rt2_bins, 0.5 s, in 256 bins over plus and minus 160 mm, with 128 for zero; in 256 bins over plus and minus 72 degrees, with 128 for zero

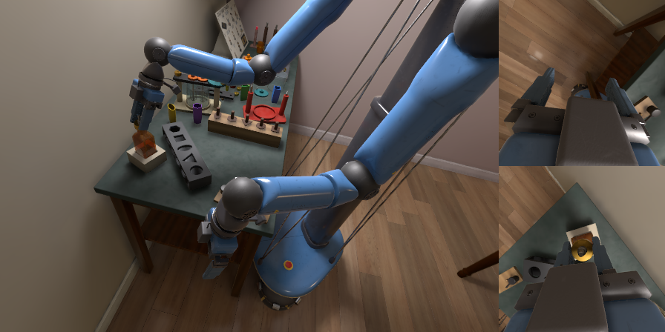R 684 -145 934, 35 25 -91, 59 -81 0, 37. L 511 281 865, 26 0 -97, 0 -100 0, 94. Base. Camera 552 532 1439, -26 -65 -71, -97 21 15

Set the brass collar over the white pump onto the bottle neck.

0 128 128 121 128 128 128 181 128 128 128 128 128 128 0 128 128 128
